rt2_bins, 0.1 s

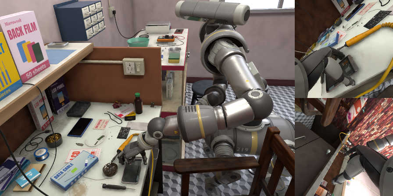R 408 240 758, 98 18 -7, -18 98 0, 53, tips 13 -5 104, 13 84 105, 5 37 62, -9 34 55, -18 33 51. L 564 567 762, 1 0 -100, -100 -7 -1, 73, tips 12 3 104, 20 -82 106, 5 -82 105, -8 -34 52, -18 -33 47. Camera 370 1133 1386, 19 -84 -50, -98 -19 -6

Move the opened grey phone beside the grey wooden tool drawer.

0 128 128 128 128 128 128 88 128 128 128 128 128 128 128 128 128 128 128 128 128 128 128 128 128 128 128 128 128 18 128 128 128 128 128 128 128 128 128 128 128 128 128 128 129
